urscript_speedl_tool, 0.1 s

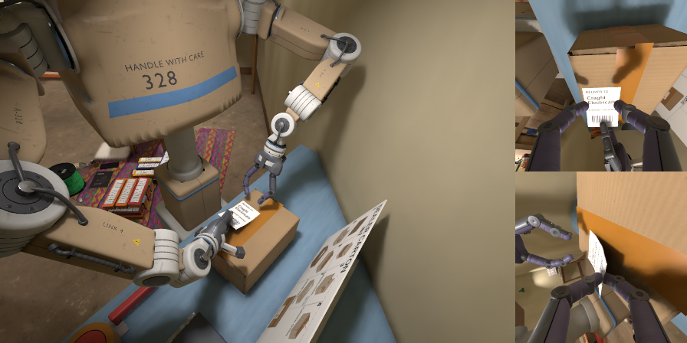R -44 578 377, 26 55 79, -30 83 -48, 0, tips 0 -5 145, 0 6 145. L 28 559 463, -31 88 -35, 75 0 -66, 37, tips 0 27 146, 0 -26 147. Base. Camera 741, 5 70 71, 100 -7 0

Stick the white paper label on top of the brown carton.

speedl(in_tool([0.002, 0.000, -0.008, 0.00, 0.00, 0.00]), a=5) # right
rq_move(255) # right
set_thumb([0.000, 0.000, 0.000]) # right
set_index([0.000, 0.000, 0.000]) # right
speedl(in_tool([-0.006, 0.004, -0.001, 0.00, 0.00, 0.00]), a=5) # left
rq_move(181) # left
set_thumb([0.000, 0.000, 0.000]) # left
set_index([0.000, 0.000, 0.000]) # left
set_base([0.000, 0.000, 0.00])
